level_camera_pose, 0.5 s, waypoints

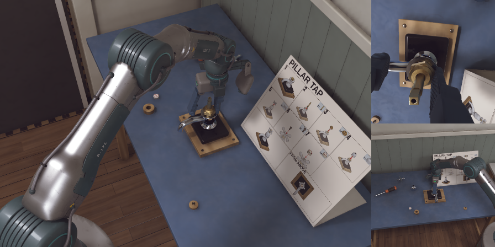R 85 1066 957, 0 100 0, 98 0 21, 67. Base. Camera 2000, -1 77 64, 100 1 0
R521767489500600500598500521067 B500500500

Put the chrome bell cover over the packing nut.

R522760493
